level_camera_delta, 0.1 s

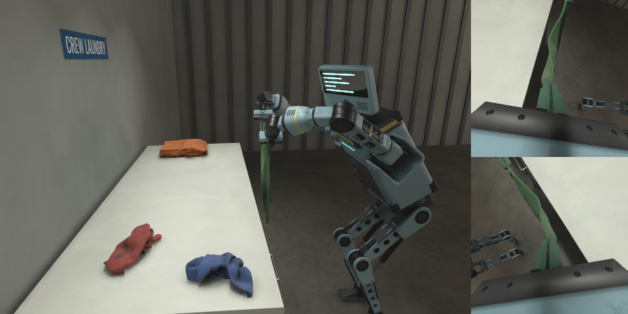R 150 404 1825, -9 87 -48, -96 5 27, 3. L 159 435 1574, -5 70 71, 100 0 7, 3. Base. Camera 1489, -1 29 96, 100 2 0

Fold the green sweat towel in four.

R499502503500485503497 L502491498495501500497
